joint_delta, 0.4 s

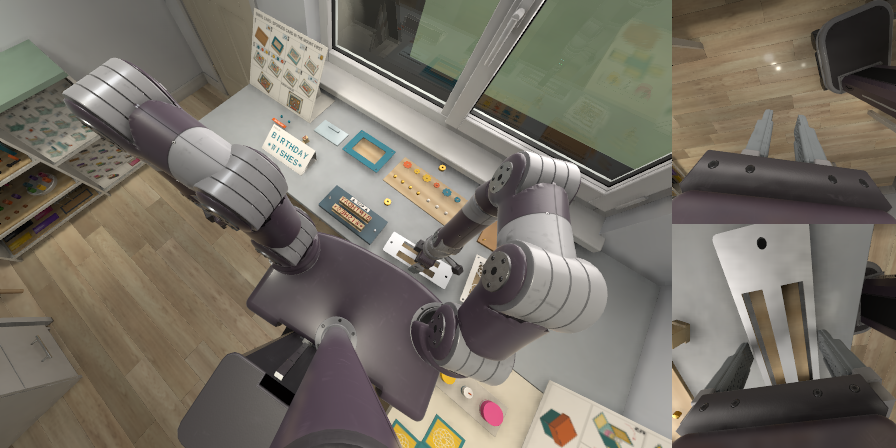R joints -11 32 51 106 -1 -9 -73, 294 -143 17, 0 0 -100, -100 8 0, 92. L joints 89 10 47 112 -1 12 61, 62 455 126, -1 -1 -100, -51 -86 1, 32. Torso joints 720. Base. Camera -11 30 820, 31 18 -93, 50 -87 0

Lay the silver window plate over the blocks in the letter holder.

R501505503496501495498500 L500500500500500500501500 B500500500
